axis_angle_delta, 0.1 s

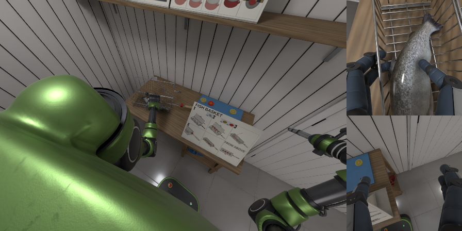R 626 -320 1242, 66 -11 -74, -17 -99 0, 126, tips 0 -75 146, 12 74 147, -12 74 147. L 505 628 940, -11 56 -82, 98 18 -1, 57, tips 0 36 145, 12 -42 147, -12 -33 146. Base. Camera 91 44 1733, 46 35 -82, 60 -80 0

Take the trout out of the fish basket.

right position: 0.1 0.0 0.0; thumb: 0.0 0.0 0.0; index: 0.0 0.0 0.0; middle: 0.0 0.0 0.0
left position: -0.1 0.0 -0.2; rotation: -0.37 0.89 -0.25 0.6; gripper: 6.7; thumb: 0.0 0.9 0.1; index: 0.0 0.6 0.0; middle: 0.0 -1.0 0.0
base: 0.0 0.0 0.0
